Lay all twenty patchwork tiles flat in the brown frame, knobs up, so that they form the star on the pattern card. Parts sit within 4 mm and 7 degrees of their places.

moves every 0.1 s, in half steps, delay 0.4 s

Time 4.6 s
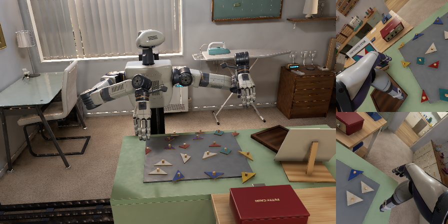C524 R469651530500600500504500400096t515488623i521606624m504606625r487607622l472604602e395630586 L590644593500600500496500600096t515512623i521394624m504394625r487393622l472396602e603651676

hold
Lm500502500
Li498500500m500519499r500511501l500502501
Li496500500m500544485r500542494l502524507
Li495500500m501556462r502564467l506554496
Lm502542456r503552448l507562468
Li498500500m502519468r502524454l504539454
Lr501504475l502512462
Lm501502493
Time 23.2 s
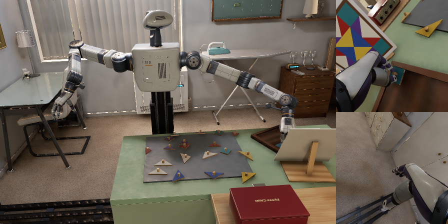C524 R344666616500600500433500426096t515488623i521606624m504606625r487607622l472604602e345592713 L641698569499600500527500596000t516464625i516440626m507456570r490459562l479461557e611639661

hold
hold
Lt500498499i500501499
Lt499500500i500499500
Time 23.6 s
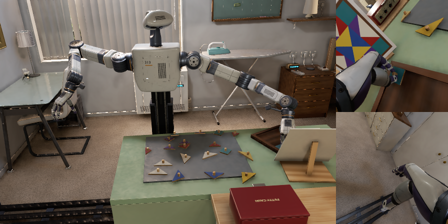C524 R344666616500600500433500426096t515488623i521606624m504606625r487607622l472604602e345592713 L641699568499600500527500596001t516464625i516441626m507456570r490459562l479461557e611640660

Lt500502500i500498500
Lt500504500i499496500
Lt500504500i499495500
Li499498500
Li500499500m500500502r500500502l500500501
Lt500501499l500500502
L499490501t500500499m500500502
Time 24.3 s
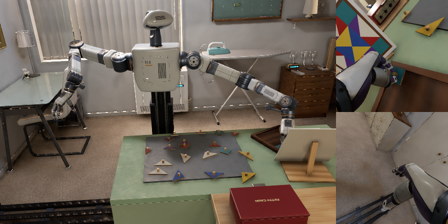C524 R344666616500600500433500426096t515488623i521606624m504606625r487607622l472604602e345592713 L641699568499600500527500596004t516467625i516439625m507456570r490459562l479461557e611640660

L499470501m500500502r500500502l500500502
L483460491
L454466477
L425480467t500503500i500497500
L405490463500498500500e504492504
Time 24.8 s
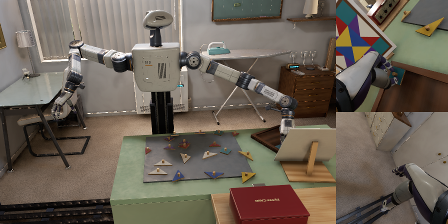C524 R344666616500600500433500426096t515488623i521606624m504606625r487607622l472604602e345592713 L641698568499600500527500596008t516470624i515437625m507456572r490459564l478461558e611640660

L393496466e503492506
L389498473499498499500m500500501
L386498481
L384500491499496501500
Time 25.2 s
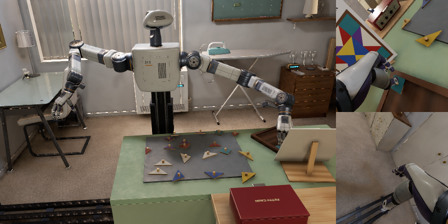C524 R344666616500600500433500426096t515488623i521606624m504606625r487607622l472604602e345592713 L630692563499600500526500596010t516471624i515435625m507456574r490459565l478461559e612636662

L383500501
L384500511500496500500
L389502519500496500500
L393504527
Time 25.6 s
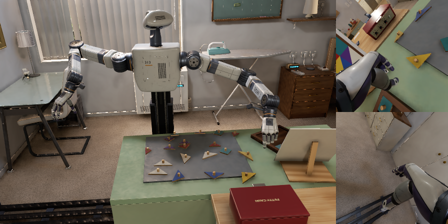C524 R344666616500600500433500426096t515488623i521606624m504606625r487607622l472604602e345592713 L608691558501600500525500597012t515472624i515434625m507456574r490459566l478461559e613636662

L402506530
L417510532500498500500
L434516529
L454520521
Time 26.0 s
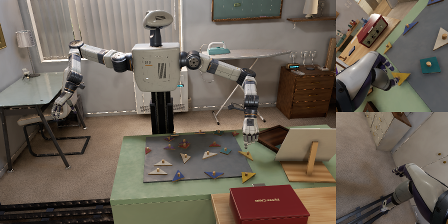C524 R344666616500600500433500426096t515488623i521606624m504606625r487607622l472604602e345592713 L588691560501600499522500597012t515472624i515434625m507456575r490459566l478461559e612636663

L473516515
L487510507
hold
hold
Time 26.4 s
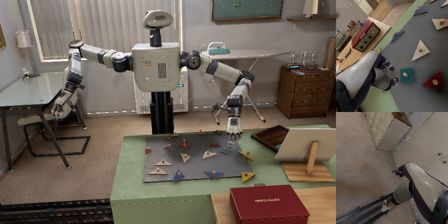C524 R344666616500600500433500426096t515488623i521606624m504606625r487607622l472604602e345592713 L569693566501600499521501598012t515472624i515434625m507456575r490459566l478461559e610642665

L501500499500498500500
hold
hold
L500510500
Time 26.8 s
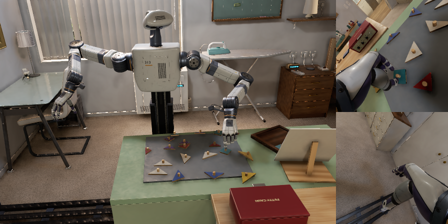C524 R344666616500600500433500426096t515488623i521606624m504606625r487607622l472604602e345592713 L566695567500600499521500598012t515472624i515434625m507456575r490459566l478461559e609643665

L500520503501500501500
L500524503t500497500i500502500m500500498r500500499l501500499
L500520500t500496500i500504500m499500500r500500501l501500500
L500514500t500495500i500504500
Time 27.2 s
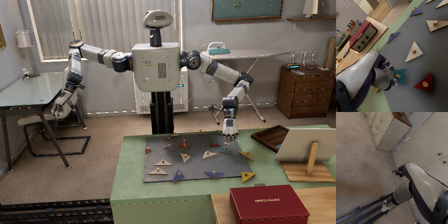C524 R344666616500600500433500426096t515488623i521606624m504606625r487607622l472604602e345592713 L567696567500600499520501598012t515472624i515434625m507456575r490459566l478461559e609644665

L500510500t499496500i500505500m500500501
L500506500t499496500i500505500
L500504500t499496500i500505500
Lt500496500i500505500
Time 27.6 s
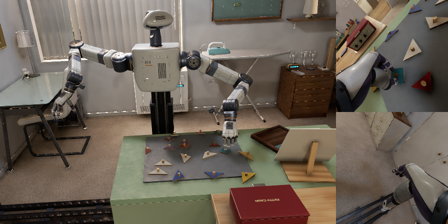C524 R344666616500600500433500426096t515488623i521606624m504606625r487607622l472604602e345592713 L567700567500600500520500598007t516469624i516437625m506456574r490459566l479461559e608646665

Lt500499500i500502500
Lt501498499i501503499m500500498r500500498l500500499
Lm500500497r500500497l500500498
Lt501495499i501505499
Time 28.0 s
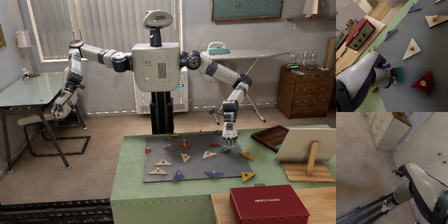C524 R344666616500600500433500426096t515488623i521606624m504606625r487607622l472604602e345592713 L567701567500600500520500598002t515465625i516441626m507456574r490459566l479461559e608646665

L500490500t500495499m500500498l500500498
L500470500
L510454505500492500500
L525450515500478500500
L547458527500466500500
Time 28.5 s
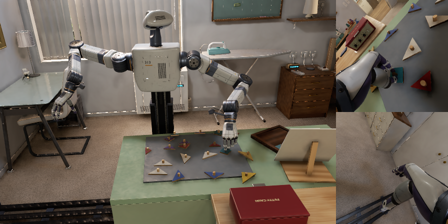C524 R344666616500600500433500426096t515488623i521606624m504606625r487607622l472604602e345592713 L567701567500600500520500598001t515465624i516442626m507456572r490459564l479461558e608646665

L564470536500460500500e511476550
L575480542500460500500e500496564
L582490546500458500500
L585496546500458500500
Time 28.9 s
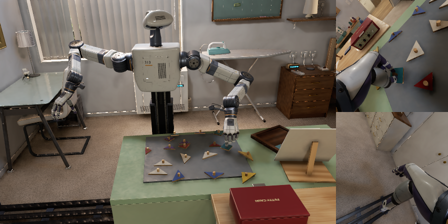C524 R344666616500600500433500426096t515488623i521606624m504606625r487607622l472604602e345592713 L569693569500600500514500599001t515465624i516442626m507456571r490459563l479461557e610642666

L585500546501458499500
L585500546501460499500
L582502546501460499500
L582502546501460499500
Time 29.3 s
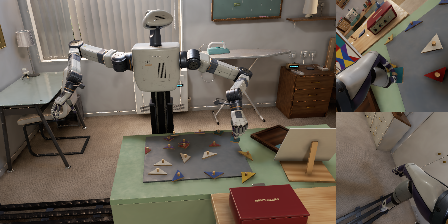C524 R344666616500600500433500426096t515488623i521606624m504606625r487607622l472604602e345591713 L585688578499600499482501598001t515465624i516442626m507456571r490459563l479461557e610641682

L585502546500458500500
L584502545500458500500e482514533
L578504542501460499500
L570508539501460499500
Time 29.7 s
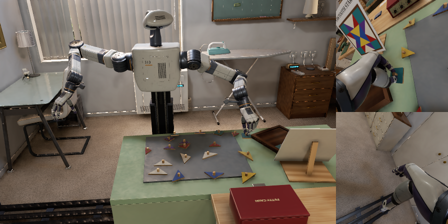C524 R344666616500600500433500426096t515488623i521606624m504606625r487607622l472604602e345591713 L602688587500600500456500590001t515465624i516442626m507456571r490459563l479461557e605647692

L557516531501462499500
L539524521500470500500
L518534510
L506532503t501496499m500500499r499500499
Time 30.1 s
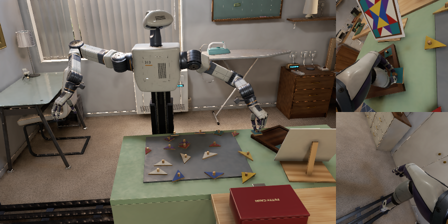C524 R344666616500600500433500426096t515488623i521606624m504606625r487607622l472604602e346592713 L618689596500600500432500574001t515465624i516442626m507456571r490459563l479461557e601650698

L500518500
hold
hold
hold
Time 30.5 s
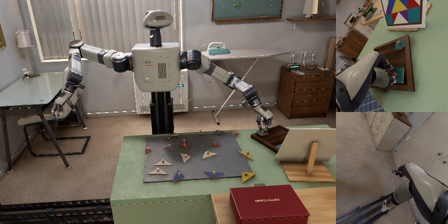C524 R344666616500600500433500426096t515488623i521606624m504606625r487607622l472604602e345592713 L625694600499600499421500561001t515465624i516442626m507456571r490459563l479461557e599653698

L500500500499496496500
L500504500497492494500
L499508501
L499512501
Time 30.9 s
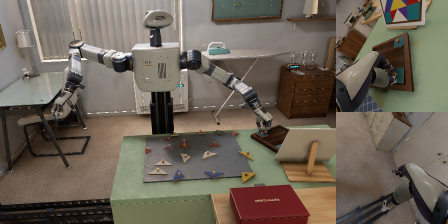C524 R344666616500600500433500426096t515488623i521606624m504606625r487607622l472604602e345592713 L625696600500600499421500561001t515465624i516442626m507456570r490460563l479461557e598653698

L496510501
L494506503
L494504503
hold
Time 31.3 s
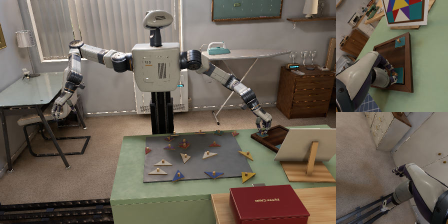C524 R344666616500600500433500426096t515488623i521606624m504606625r487607622l472604602e345592713 L625697600502600498419503558001t515465624i516442626m507456570r490460563l479461557e597655699

L500502500
L500502500
hold
hold
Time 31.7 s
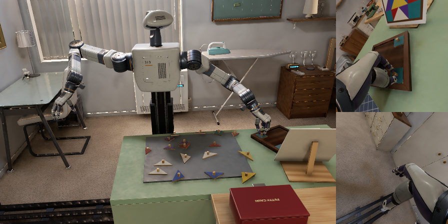C524 R344666616500600500433500426096t515488623i521606624m504606625r487607622l472604602e345592713 L624698600502600498419503558001t515465624i516442626m507456570r490460563l479461557e597655699

hold
Lt500498499i500502499
Lt501500500i500501500
Lt500502500i500498500
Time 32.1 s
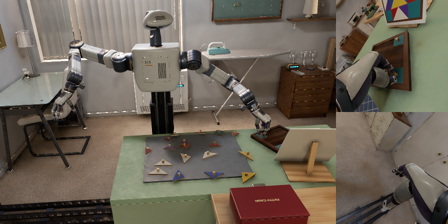C524 R344666616500600500433500426096t515488623i521606624m504606625r487607622l472604602e345592713 L624698600502600498419503558001t515465624i516442626m507456570r490460563l479461557e597655699

Lt500504500i500496500
Lt500505500i500495500
Lt500503500i499495500
Lt500501500i499498500m500500502r500500502l500500501
Lt500499500i499500499l500500502
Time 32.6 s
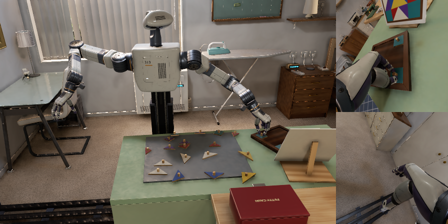C524 R344666616500600500433500426096t515488623i521606624m504606625r487607622l472604602e345592713 L624698600502600498419503558004t515467624i516440626m507456570r490460563l479461557e597655699

L500488500m500500502e506492500
L499470499m500500502r500500502e511486500
L492462491499510499500l501500501
L479472478497526500500m499500502
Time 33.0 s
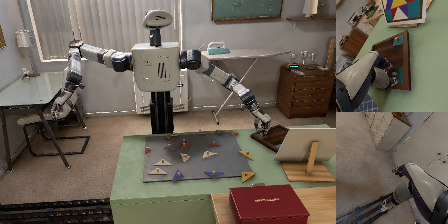C524 R344666616500600500433500426096t515488623i521606624m504606625r487607622l472604602e345592713 L624698600502600498419503558009t515470624i515436626m507456571r490460564l478461558e597655699

L467484465497538500500t500504500i500497500
L457492458497540500500
L452494455499542499500t500503500
L450494453499542499500
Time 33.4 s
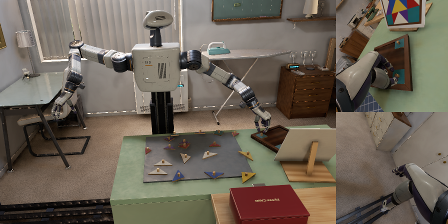C524 R344666616500600500433500426096t515488623i521606624m504606625r487607622l472604602e345592713 L622692598502600497424504564008t515469624i515437625m507456573r490460566l479461559e599652699

L448496453496542498500e523474475
L446496455496540498500e523474472
L445498456497540500500
L443498455499542499500
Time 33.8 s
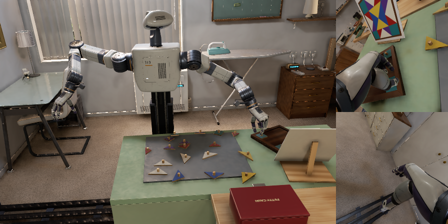C524 R344666616500600500433500426096t515488623i521606624m504606625r487607622l472604602e345592713 L614691591502600496442505581012t515473624i515434625m506456574r490460566l479461559e601650697

L443500457497542497500
L443500460496542498500
L440500463496540498500
L439500464497540497500
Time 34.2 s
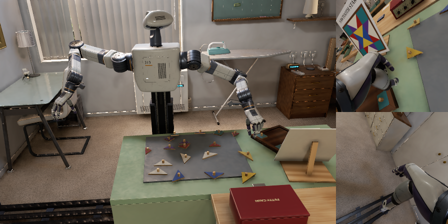C524 R344666616500600500433500426096t515488623i521606624m504606625r487607622l472604602e345592713 L603691581502600494467507594012t515473624i515434625m506456574r490460566l479461559e606645691

L437500466497540497500
L436500467497542497500
L434500471497542497500
L434500477496540496500
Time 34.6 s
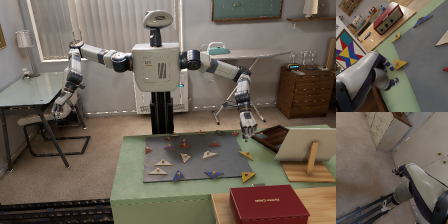C524 R344666616500600500433500426096t515488623i521606624m504606625r487607622l472604602e345592713 L590691572502600491499509600012t515473624i515434625m506456574r490460566l479461559e612637680

L433500481496540496500
L431500485497540497500
L430498487497542497500
L428500494497542497500
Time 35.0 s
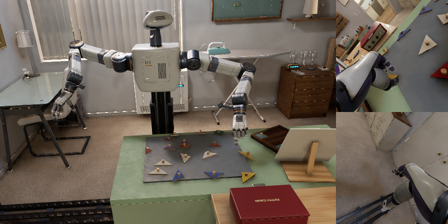C524 R344666616500600500433500426096t515488623i521606624m504606625r487607622l472604602e345592713 L577691566502599489528510595012t515473624i515434625m506456574r490460566l479461559e615629669

L428500499497542494500
L428500505497540494500
L429500509497540494500
L430500516497540494500
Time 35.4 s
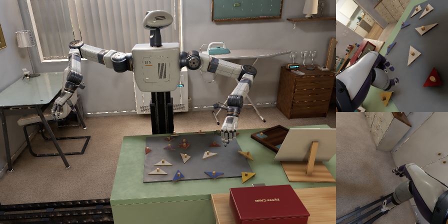C524 R344666616500600500433500426096t515488623i521606624m504606625r487607622l472604602e345592713 L563690564502599486554511583012t515473624i515434625m506456574r490460566l479461559e613634662

L433500522497542494500
L436500528497540494500
L437500532497540494500
L438500536497540494500
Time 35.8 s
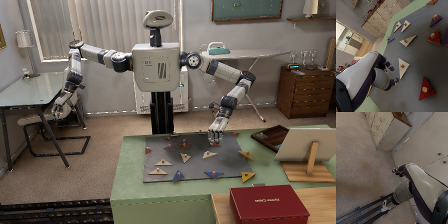C524 R344666616500600500433500426096t515488623i521606624m504606625r487607622l472604602e345592713 L548690565502599484576509565012t515473624i515434625m506456574r490460566l479461559e610641657

L442500541499540493500
L444500545499542493500
L448500547497540491500
L449500551497540491500
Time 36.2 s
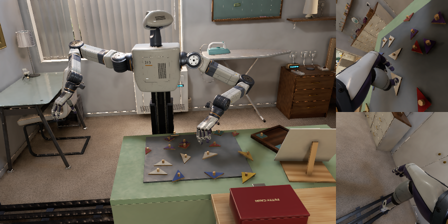C524 R344666616500600500433500426096t515488623i521606624m504606625r487607622l472604602e345592713 L537690570502598481590507544012t515473624i515434625m506456574r490460566l479461559e608644654

L452500554497540491500
L453500555499540493500
L455500557497540491500
L457500557497540491500
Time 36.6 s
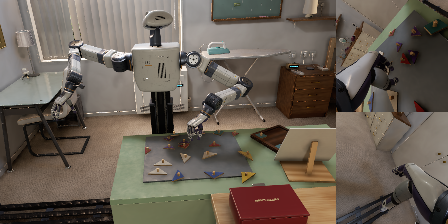C524 R344666616500600500433500426096t515488623i521606624m504606625r487607622l472604602e345592713 L525690581502598479599501513012t515473624i515434625m506456574r490460566l479461559e605647649

L459502558499540490500
L460502560499540490500
L463504560499540490500
L464504561499540490500
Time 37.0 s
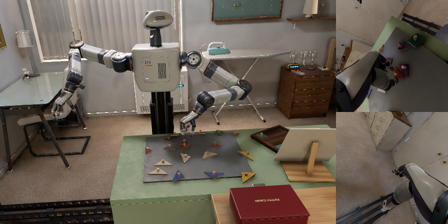C524 R344666616500600500433500426096t515488623i521606624m504606625r487607622l472604602e345592713 L516690591501597476599496489012t515473624i515434625m506456574r490460566l479461559e603649647

L467506561497540489500
L470506559496540490500
L472508554497540489500
L476510547497538489500
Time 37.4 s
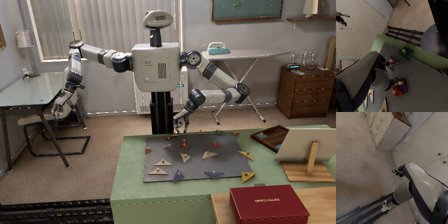C524 R344666616500600500433500426096t515488623i521606624m504606625r487607622l472604602e345592713 L508691604501597475590488458012t515473624i515434625m506456574r490460566l479461559e598654641

L479510542497540489500
L483512535497538489500
L486512529499540487500
L489514521499540487500
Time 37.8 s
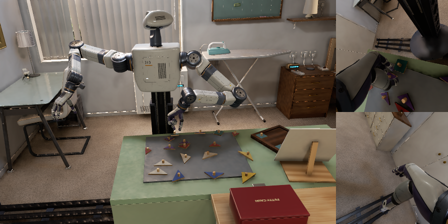C524 R344666616500600500433500426096t515488623i521606624m504606625r487607622l472604602e345592713 L502692614501596472576481438012t515473624i515434625m506456574r490460566l479461559e593657637

L494510511499530490500
L498506504
L501502501501504499500
hold
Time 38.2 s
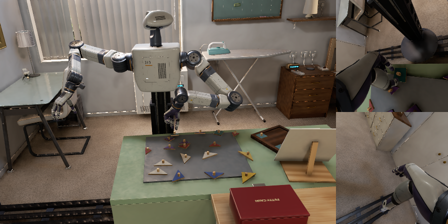C524 R344666616500600500433500426096t515488623i521606624m504606625r487607622l472604602e345592713 L499695621501595469551473419012t515473624i515434625m506456574r490460566l479461559e584662630

L500500500500500500500
hold
hold
L501508499499500501500
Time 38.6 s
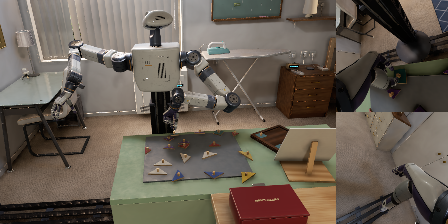C524 R344666616500600500433500426096t515488623i521606624m504606625r487607622l472604602e345592713 L499696622501595470545472415012t515473624i515434625m506456574r490460566l479461559e583662629

L503518497497500500500t500498500i500501500
L503522494497500500500t500496499i500502499m500500498r500500499l500500499
L502520493t500494500i500504500m500501500r501500500l500500501
L500514494
L500510497m500500501r500500501l500500501
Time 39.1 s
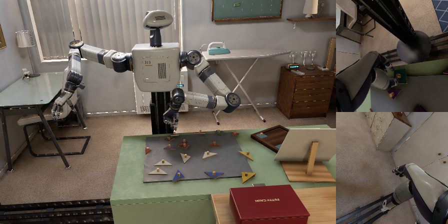C524 R344666616500600500433500426096t515488623i521606624m504606625r487607622l472604602e346592713 L499697621501595469545472415012t515473624i515434625m506456574r490460566l479461559e583662629

Lt500496500i500504500
L500502500t500495500i500505500
L500502500t500495500
Lt500499500i500501500
